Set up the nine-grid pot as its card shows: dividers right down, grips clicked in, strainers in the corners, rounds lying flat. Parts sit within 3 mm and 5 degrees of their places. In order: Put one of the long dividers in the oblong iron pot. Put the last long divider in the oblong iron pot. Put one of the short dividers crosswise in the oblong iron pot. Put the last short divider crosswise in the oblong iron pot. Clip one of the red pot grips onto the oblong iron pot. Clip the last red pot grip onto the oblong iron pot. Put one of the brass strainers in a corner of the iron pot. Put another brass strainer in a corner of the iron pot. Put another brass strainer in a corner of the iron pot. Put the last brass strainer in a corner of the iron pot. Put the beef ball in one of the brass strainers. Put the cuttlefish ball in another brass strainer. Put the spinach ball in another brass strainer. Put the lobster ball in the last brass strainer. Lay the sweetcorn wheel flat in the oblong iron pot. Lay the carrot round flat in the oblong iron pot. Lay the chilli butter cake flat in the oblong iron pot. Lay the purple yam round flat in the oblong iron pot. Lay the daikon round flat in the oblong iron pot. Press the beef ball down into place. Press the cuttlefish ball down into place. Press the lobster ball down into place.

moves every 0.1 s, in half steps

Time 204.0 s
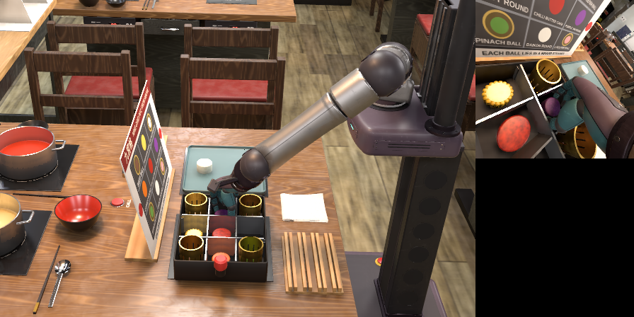C532 R496751588500600499443501582029t515516624i515577626m506543570r490541563l478540557e581640571

R503452503i500502500
R501418504
R501390513t500495500i500505500m500500502r500500501l500499501
R494380538m500500503r500500502
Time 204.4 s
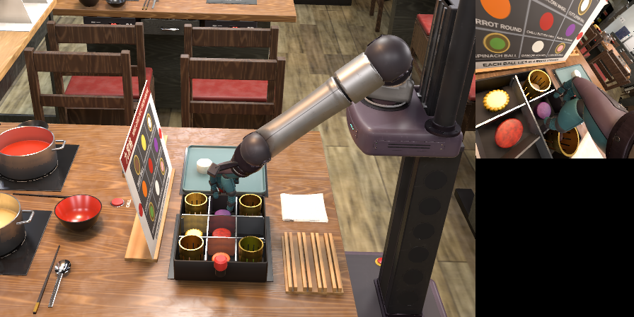C532 R496740589500600499443501582031t515515624i515579626m506543571r490541564l478540557e583632573

R488388567
R480418604m500500502l501500501
R475452627l501500501
R471478641r500500501
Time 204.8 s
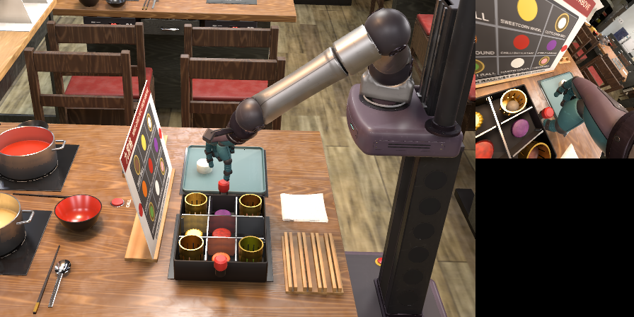C532 R493725602500600499443501582037t515511624i515583626m506543574r490541565l479539559e582620581

R471492647l500500501
R469500648
R470508650503500500500
R471520647
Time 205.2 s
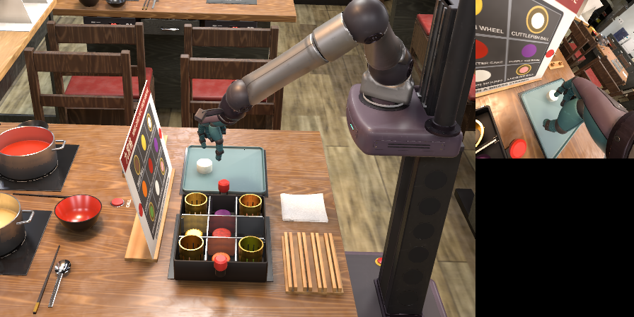C532 R487725629500600500443500582037t515511624i515583626m506543574r490541566l479539560e572617588

R472538640
R476562620
R482580597
R491582562
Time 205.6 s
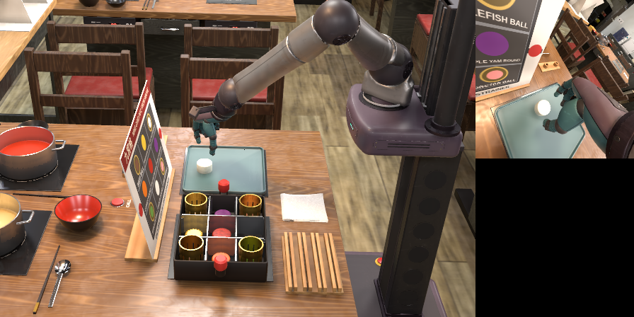C532 R482735647501600500443500582037t515511624i515583626m506543574r490541566l479539560e557621595

R497568535
R501544516
hold
hold
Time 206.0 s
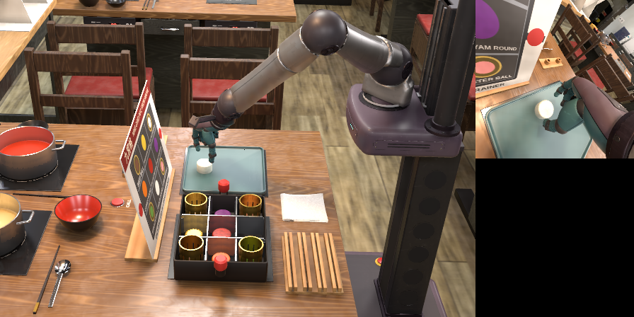C532 R482743650500600501443500582037t515511624i515583625m506543574r490541566l479539560e551627595

hold
hold
R500510503
R500520503499500501500
R501532504
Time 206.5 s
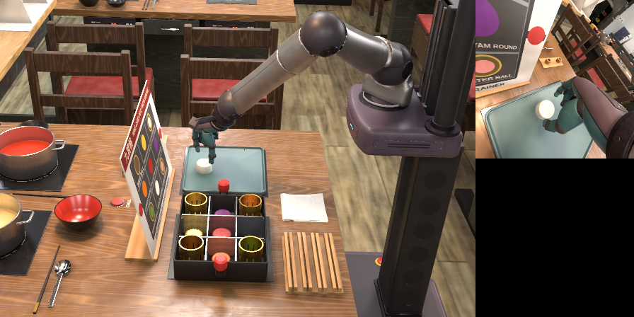C532 R482744650500600500443500582037t515511624i515583626m506543574r490541566l479539560e550628595

R503534503
R501532501
R503526500
hold
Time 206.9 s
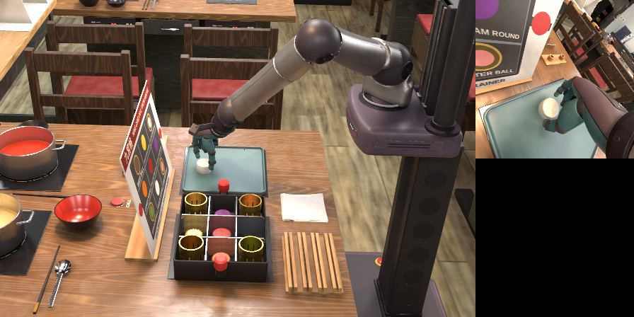C532 R482749650500600500443500582037t515511624i515583626m506543574r490541566l479539560e548632595

hold
hold
R501500501t500505500i500495500
hold
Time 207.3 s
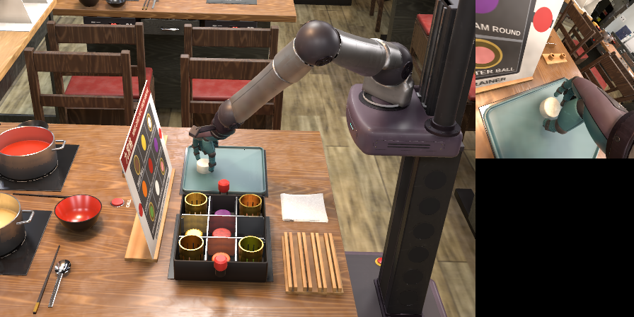C532 R482750650500600500443500582036t515511624i515582626m506543574r490541566l479539560e548633594

Ri500495500
Rt500504500i500495500
Rt500504500i500495500
Ri500494500
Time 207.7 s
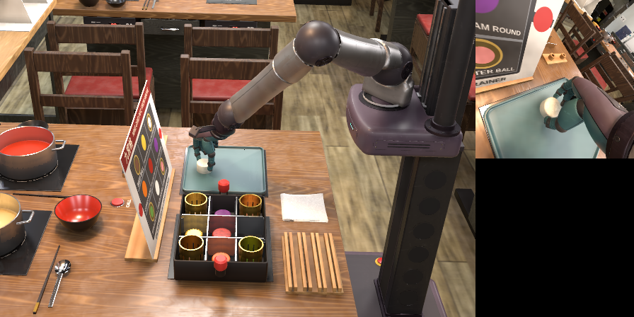C532 R482751650500600500443500582027t515517625i515575626m506543574r490541566l479539560e548633594

Rt500504500i500499500
Ri500496499r500500499l500500499
R501496501m500500498r500500498l500500498
R501478501t500504499i500494499m500500497r500500497
R503456500r500500497l501500498
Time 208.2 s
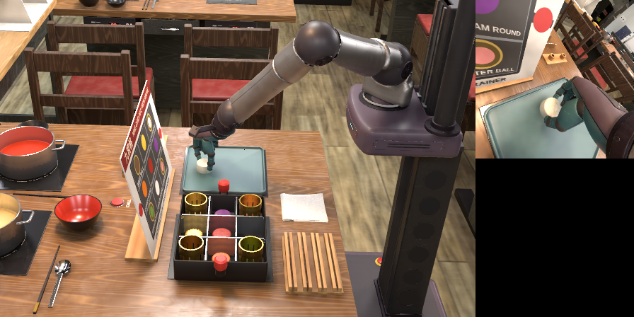C532 R482750650500600500443500582026t515518625i515574625m506543572r491541564l478539558e548633594

R506424492i501495500m500500498l501501498
R510400478i501496500m500500498r499500498
R519388456
R528392432
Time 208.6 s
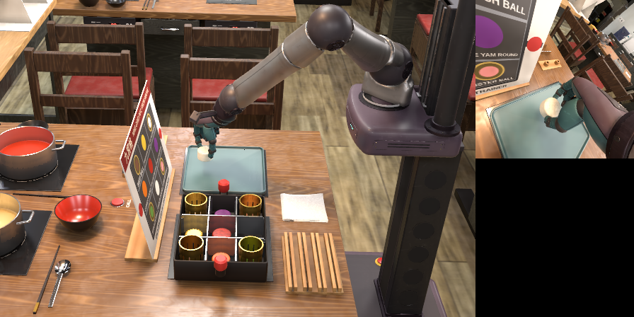C532 R483736647499600500443500582026t515518624i515574626m506543570r490541562l479540556e556622595

R536410409
R543432389
R546458378e593482457
R551476371e587494457
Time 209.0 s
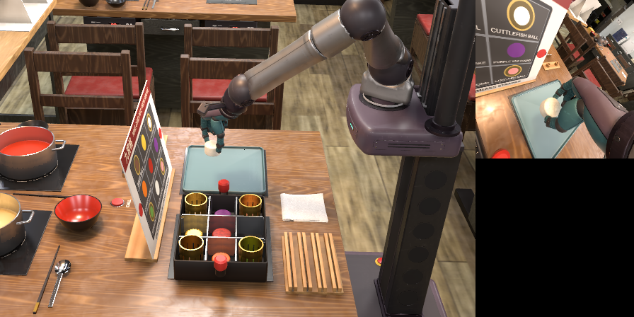C532 R489724631499600500443500582025t515518624i515574626m506543569r490541562l479540556e572615589

R551488368
R553494367
R553498367
R553498367
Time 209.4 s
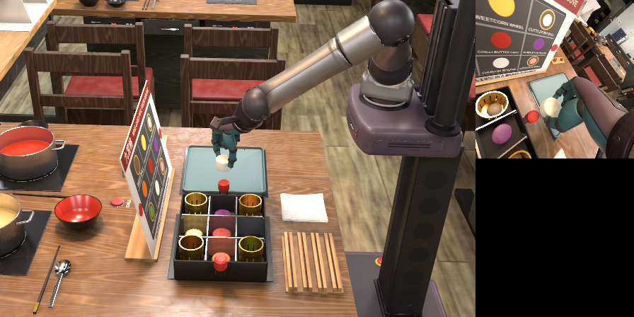C532 R497722609499600500443500582025t515518624i515574626m506543569r490541562l479540556e586616582

R551500368
R550502367
R550508367
R551516368
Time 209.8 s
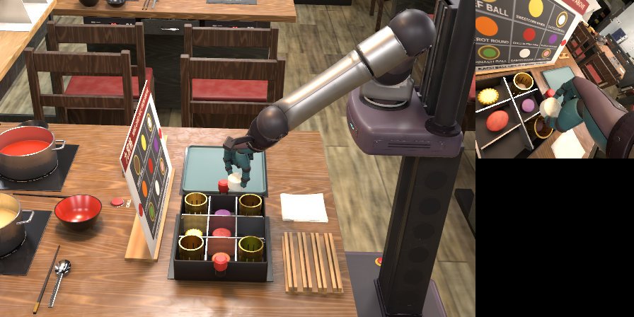C532 R506723588499600500443500582025t515518624i515574626m506543569r490541562l479540556e596620577

R549532378
R543546395
R530552425
R518548454
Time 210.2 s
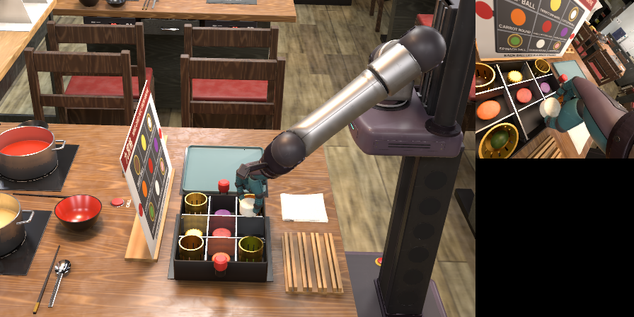C532 R512728571499600500443500582025t515518624i515574626m506543569r490541562l479540556e600627573

R508532482
R503518495
hold
hold
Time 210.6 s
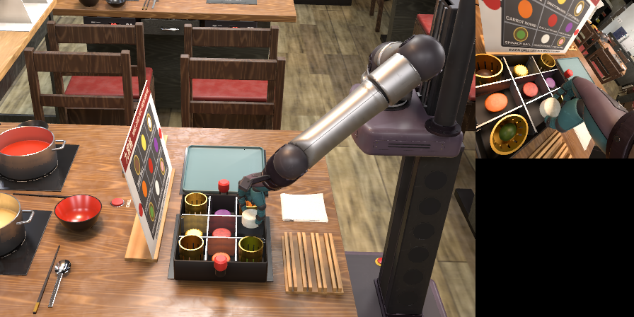C532 R514734567500600500443500582025t515518624i515574626m506543569r490541562l479540556e600630571

hold
Rt501504500
R501506501
R501522501
R501542501
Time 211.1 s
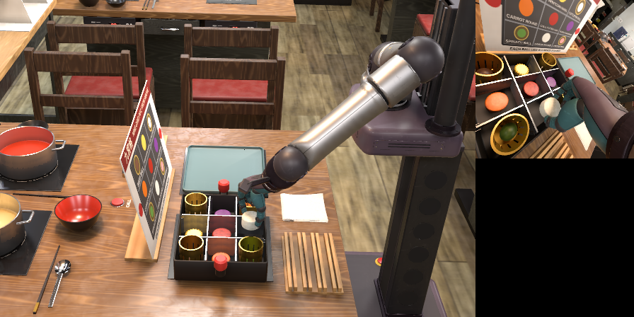C532 R514736567500600500443500582026t515518625i515574626m506543569r490541562l479540556e599631571

R501558501
R501564501
R501560501
R500550503
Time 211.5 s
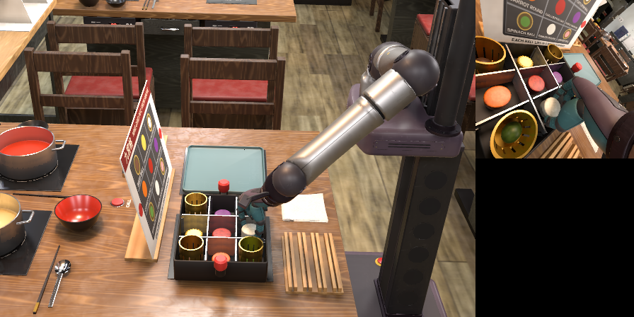C532 R514745567500600500443500582026t515518625i515574626m506543569r490541562l479540556e598637568

R500538503
R501526501
hold
hold
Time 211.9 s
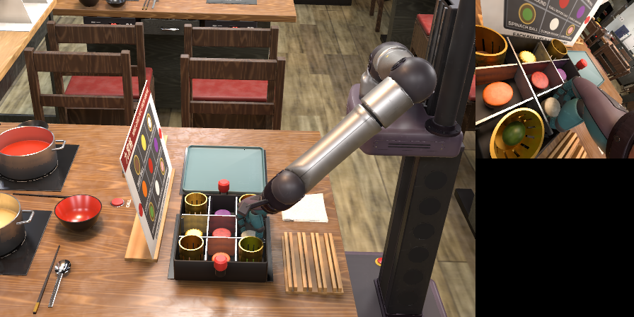C532 R513750567500600500443500582026t515518625i515574626m506543569r490541562l479540556e596641567

R501500501
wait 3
Rt500502500i500498500
Rt499500500i500500501
Rt500498500i500502500
Rt500496500i500504500
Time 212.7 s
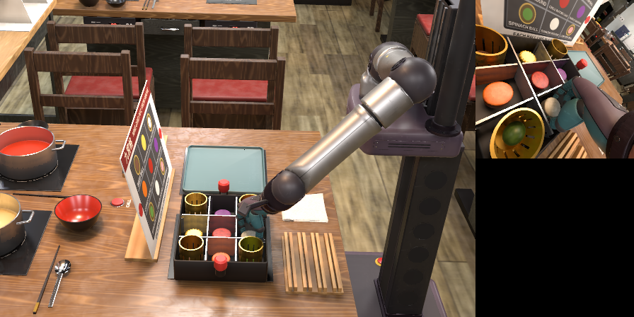C532 R513750567500600500443500582028t515516625i515575626m506543569r490541562l479540556e596641567

hold
Ri500504500
hold
Rt500498500
Rt500497500
hold
R501488501i501502499
R501468501t500496500
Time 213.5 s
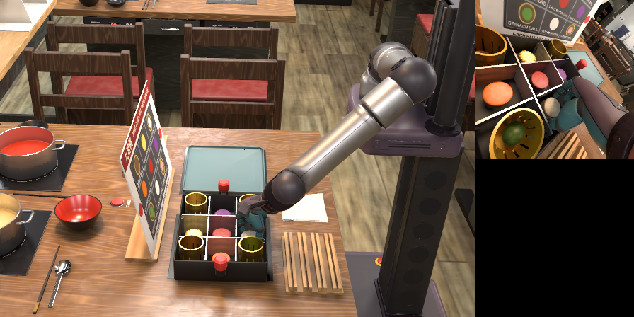C532 R514750567500600500443500582031t516515625i515579626m506543569r490541562l479540556e596641567

R499436501i501503499
R494404500
R479392495503500503500t500487499i500513500m500500502r500500502l500500502
R455398489504500507500t500478499i500522500m500500504l500499502
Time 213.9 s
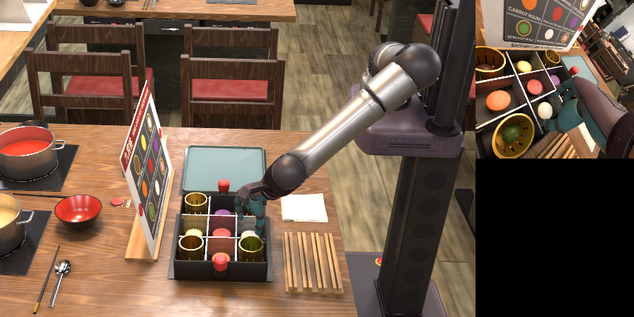C532 R512738566499600500443500582039t515510625i516584625m506543570r490541562l479540556e598633570

R430422482508498512500i500520499l500499503
R409448477510498518500i500511499r500500502
R398470470513498521500m500500501r500500502
R391486468514496525500m500500501
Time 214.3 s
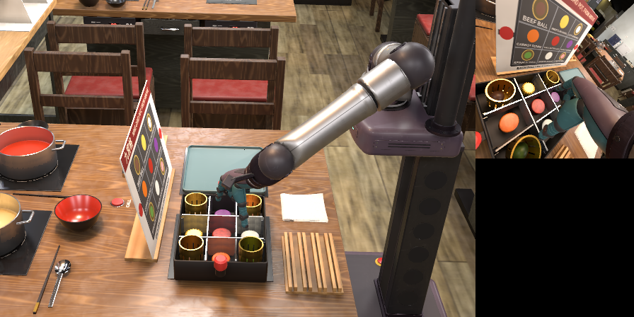C532 R501728563493600504443493582067t515490624i516602625m506543573r490540564l478539559e594636569

R390494467514496525500
R391500468514496525500
R398502470513496523500
R407504474510496520500
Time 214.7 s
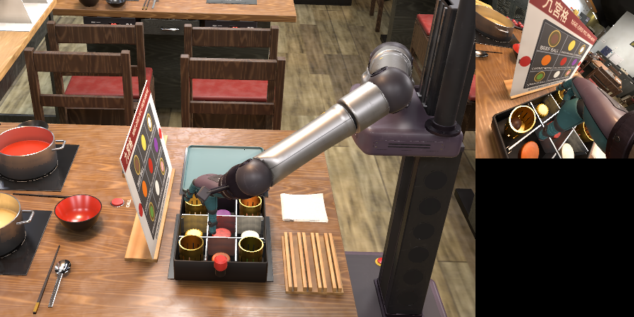C532 R481727557478597513443477579068t515490624i516603625m506543574r490540565l478539559e584649567

R422506479508496515500
R437508484
R457508491
hold
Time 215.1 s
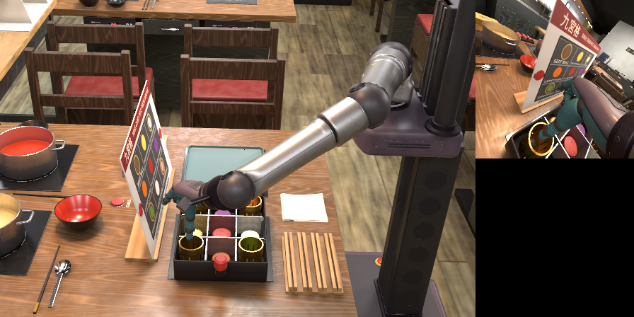C532 R469728554472595516444471577068t515490624i516603625m506543574r490540565l478539559e574658568

R492502500499500501500
hold
hold
hold
R503512500
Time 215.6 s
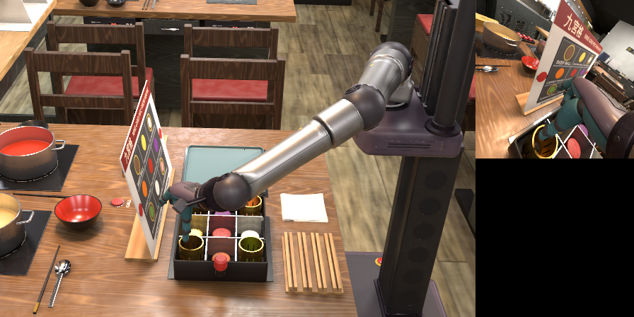C532 R468729554472595515444471578068t515490624i516603625m506543574r490540565l478539559e573660569

R504528502
R504546502
R503554503
R501554501
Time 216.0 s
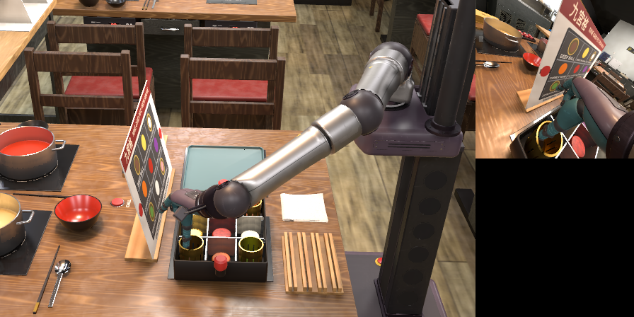C532 R468735553472595515444471578068t515490624i516603625m506543574r490540565l478539559e572663569

R501546501
R504534504
R505522506
R511512509
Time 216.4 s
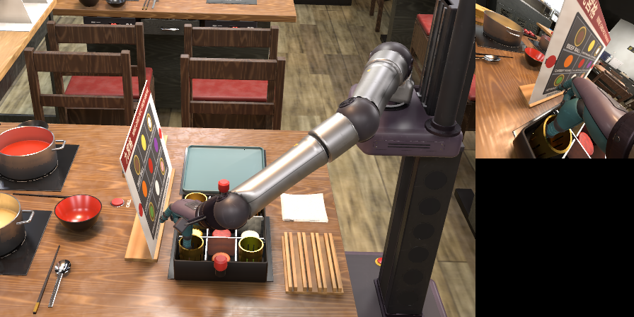C532 R468742554472595515444471578068t515490624i516603625m506543574r490540565l478539559e571668569

R512506511
R511502509
R507498507t499500500
R504482504
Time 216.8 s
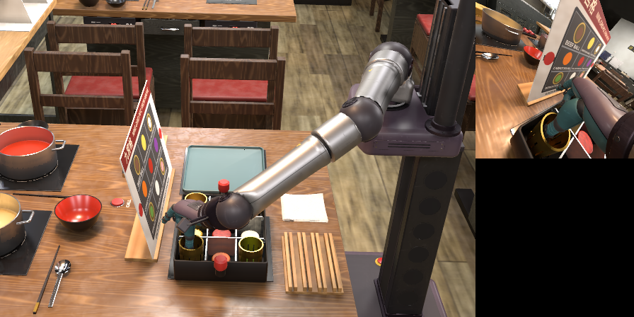C532 R469742555472595515444471578068t516489624i516603625m506543574r490540565l478539559e572667569

R503462503
R503428503
R504404507
R507392532
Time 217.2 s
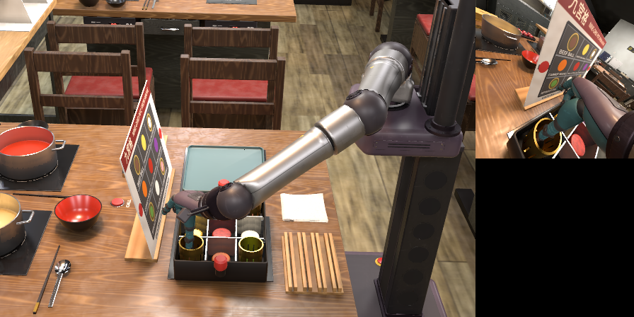C532 R470734555472595515444471578068t515489624i516603625m506543574r490540565l478539559e574661568

R511396557503502497500
R514418587508506491500e524428506
R517442609511510482500e509442510
R517468621514512480500e498456513
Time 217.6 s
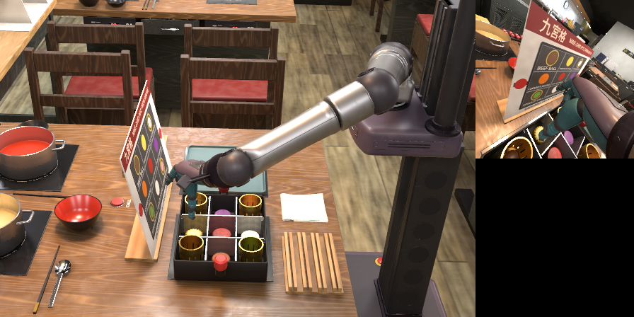C532 R471720567476595519445471578068t515489624i516603625m506543574r490540565l478539559e578648569

R518486628515514478500
R518500628517514477500
R517514624517514474500
R516532611512512481500
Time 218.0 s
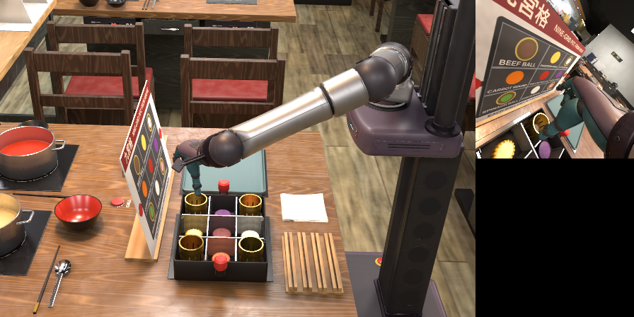C532 R474719587490595528447471580068t515489624i516603625m506543574r490540565l478539559e576643571

R515548594
R512554564
R509548537501500499500
R505532517
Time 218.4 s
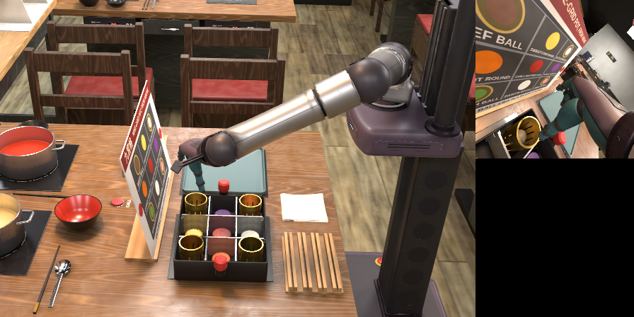C532 R476727599496595531448471580068t515489624i516603625m506543574r490540565l478539559e574645572

hold
hold
hold
hold
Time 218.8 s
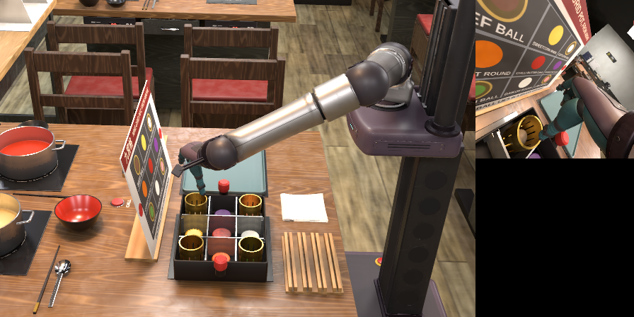C532 R476729600496595532448471580068t515489624i516603625m506543574r490540565l478539559e573646571

R501514501
R501528501
R503546503
R501554501
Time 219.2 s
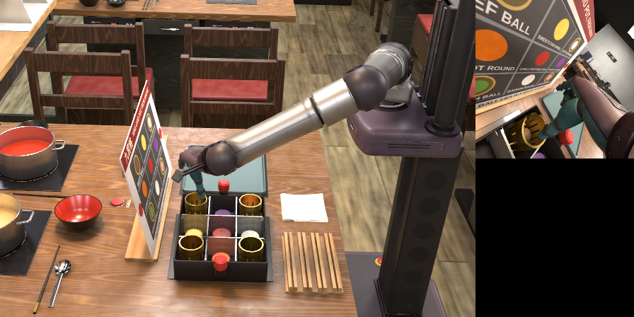C532 R476734600496595532448471580068t515489624i516603625m506543574r490540565l478539559e573648571

R503554503
R501546501
R500534503
R497522500
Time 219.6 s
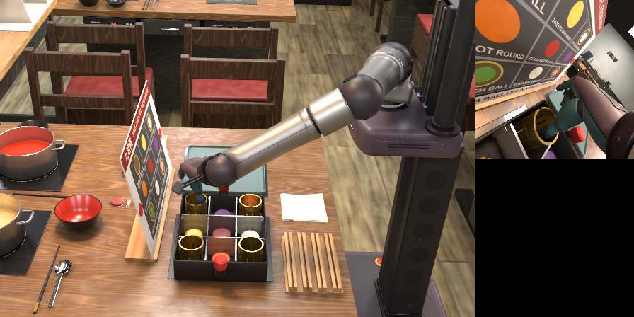C532 R475741600496595532448471580068t515490624i516603625m506543574r490540565l478539559e571654571

R493512501
R490506501
R492502500
R494498500t501500500
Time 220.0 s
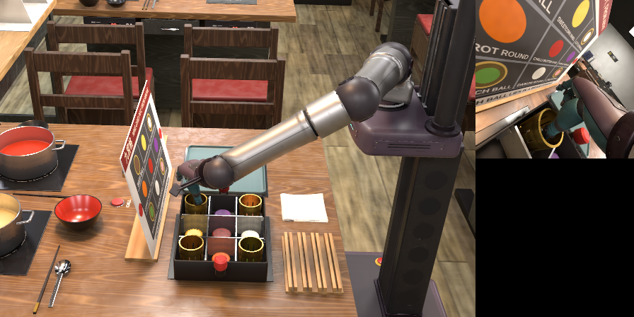C532 R474742600496595532448471580068t513489623i516603625m506543574r490540565l478539559e569655571

R499480501t502500500
R500456503
R503420503t502500500
R507392502t501500500
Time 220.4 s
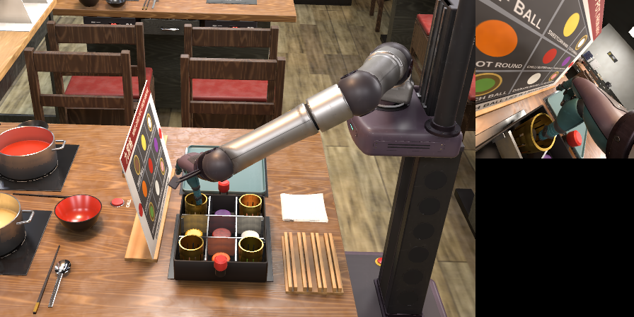C532 R474735600496595532448471580068t515490623i516603625m506543574r490540565l478539559e570652571

R520376498t500500501
R539374495494500500500
R557388492482500498500
R576406491469498495500
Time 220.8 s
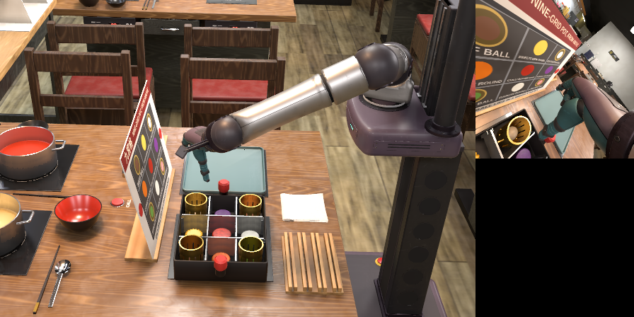C532 R480716599496596526447475581068t515490624i516603625m506543574r490540565l478539559e577637573

R593428490461498495500
R601446487459498493500
R591462488465498494500
R571476490472498496500
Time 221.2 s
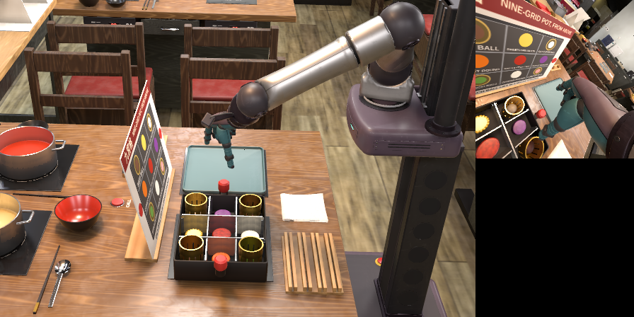C532 R494707596499600505446495584068t515490624i516603625m506543574r490540565l478539559e589617581

R544486495
hold
hold
hold
hold
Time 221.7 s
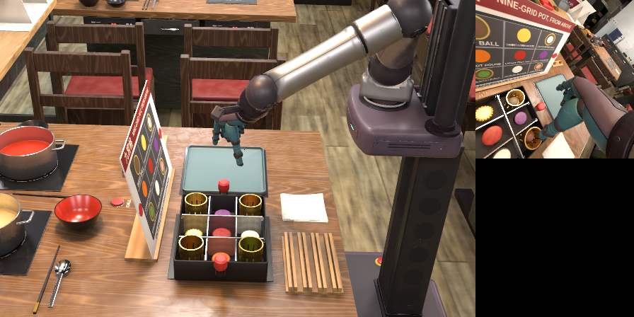C532 R498706595499600500445499584068t515490624i516603625m506543574r490540565l478539559e593611585

R505492503503496500500
R510486502505488503500
R511484501510478505500
R511488501514470506500
